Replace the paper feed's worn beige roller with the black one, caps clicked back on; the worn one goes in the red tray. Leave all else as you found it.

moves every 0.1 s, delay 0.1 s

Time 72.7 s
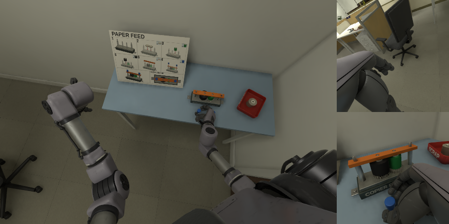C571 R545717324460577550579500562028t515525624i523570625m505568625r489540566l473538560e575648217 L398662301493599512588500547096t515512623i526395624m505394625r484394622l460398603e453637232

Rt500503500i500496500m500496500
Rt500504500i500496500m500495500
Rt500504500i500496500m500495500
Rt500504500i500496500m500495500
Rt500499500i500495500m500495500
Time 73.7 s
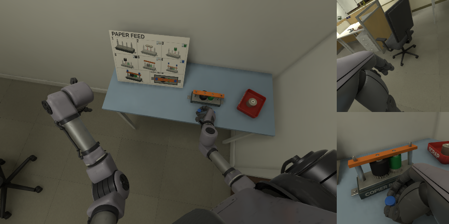C571 R545717324460577550579500562013t515533624i522563625m505560625r489540564l473538558e575648217 L398662301493599512588500547096t515512623i526395624m505394625r484394622l460398603e453637232

Rr500500497l500500498
Rt502518494l500500498
Rr500500497l500500498
R500499500
R500494500r500501497l500501498
R500488501501498500500
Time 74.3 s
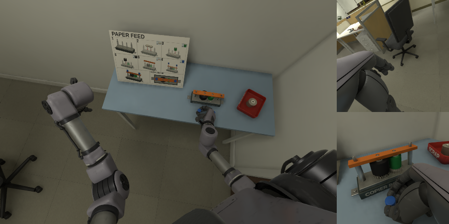C571 R545716324460577550579500562013t515533624i522563625m505560625r489540560l473538555e575648217 L398662301493599512588500547096t515512623i526395624m505394625r484394622l460398603e453637232

R499476504501495500500
R498466509500491500500r500501498l500501498
R496459519500488500500
R494458529500487500500
R491462536500486500500
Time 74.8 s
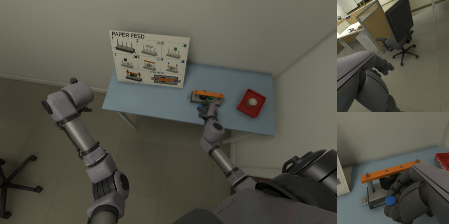C571 R544702328454577545571500571013t515533624i522563625m505560625r488542556l472539552e579647216 L398662301493599512588500547096t515512623i526395624m505394625r484394622l460398603e453637232

R490469538500487499500
R491479534500489499500
R494491526500492500500
R497502514500496500500
R499508504
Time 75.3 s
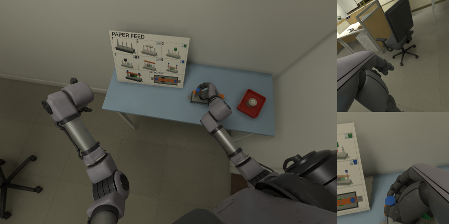C571 R539689345446577535554500584013t515533624i522563625m505560625r488542556l472539551e583649232 L398662301493599512588500547096t515512623i526395624m505394625r484394622l460398603e453637232

hold
R500502500500500500500
hold
hold
R500501500
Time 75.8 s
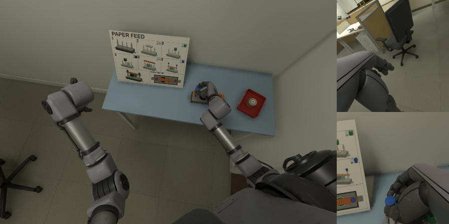C571 R539691346445577534553500585013t515533624i522563625m505560625r488542556l472539551e583649233 L398662301493599512588500547096t515512623i526395624m505394625r484394622l460398603e453637232

R500503500
R500504500
R500504500
R500503500
R500503500
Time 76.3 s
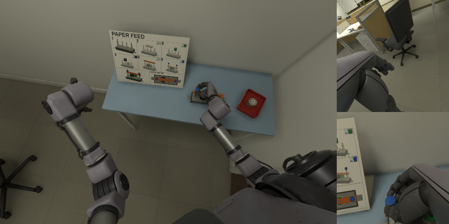C571 R539692346445577534553500585013t515533624i522563625m505560625r488542556l472539551e583649233 L398662301493599512588500547096t515512623i526395624m505394625r484394622l460398603e453637232

hold
hold
hold
R500502500t504526489i499486495m500487494r500501500l500501499
R500505500t504527489i499485495
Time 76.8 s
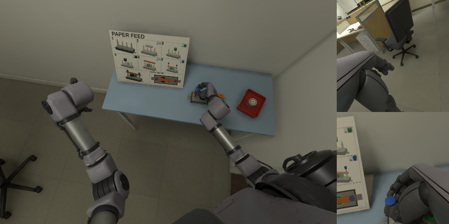C571 R539693346445577534553500585013t515533624i522563625m505560625r488542556l472539551e582649233 L398662301493599512588500547096t515512623i526395624m505394625r484394622l460398603e453637232

R500507500t504528488m500486493
R500507500
R500507499
R500508499
R500505499
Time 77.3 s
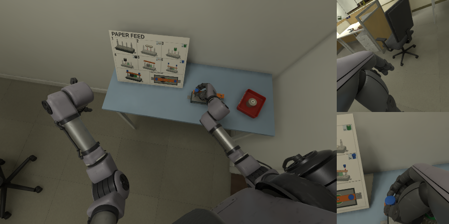C571 R539695346445576534553500585012t516534624i522563625m505559624r488543556l472540551e582649233 L398662301493599512588500547096t515512623i526395624m505394625r484394622l460398603e453637232

R500502499
R500499499
R500497499
R500497500t502524490i499486495m500487494
Rt503526489i499485494m500486493
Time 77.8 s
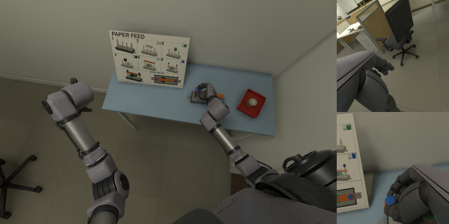C571 R539695346446577534553500585012t515534624i522563625m505560625r488543556l472540551e582649233 L398662301493599512588500547096t515512623i526395624m505394625r484394622l460398603e453637232

hold
hold
R500500500
hold
hold
hold
R500500500
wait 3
Rt502520493i499489497m500490496
Rt501506498i500497499m500497499
Rt500499500i500501500m500501500
hold
Rt500499500i500501500m500501500
Rm500501500
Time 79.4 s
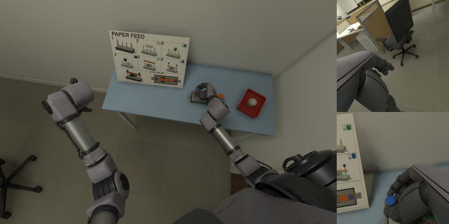C571 R539695346445577534553500585016t515531624i522565625m505561625r488543556l472540551e582649233 L398662301493599512588500547096t515512623i526395624m505394625r484394622l460398603e453637232

Rt500497500i500503500m500504500
Rt500492500i501507500m500510500r500499503l500499503
Rt500489500i501510500m500513500r500499505l500499504
Ri501507500m500509500r500499505l500499504
Ri500503500m500503500r500499505l500499505
Ri500499500r500499505l500499504
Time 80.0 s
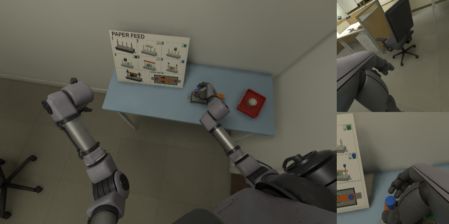C571 R539695346445577534553500585037t515522624i523574625m505574625r488542560l473539554e582649233 L398662301493599512588500547096t515512623i526395624m505394625r484394622l460398603e453637232

Rr500499504l500499504
hold
hold
R500493500
R501487499t500501500i500499500m500499500
